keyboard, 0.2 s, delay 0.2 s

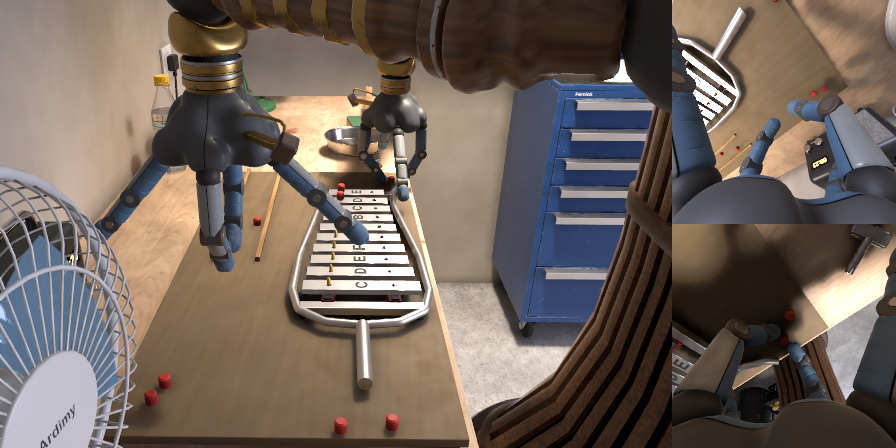R 119 469 1187, 0 100 1, 100 0 7, 22, tips 0 -21 179, 145 0 158, 0 21 179, -145 0 158. L -120 320 589, 0 100 0, -2 0 -100, 23, tips 0 21 179, 146 0 157, 0 -21 179, -143 0 160. Base. Camera 499, 0 44 90, 100 0 0

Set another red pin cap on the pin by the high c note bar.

R> x9 thumb 0 3 0 middle 0 -4 0
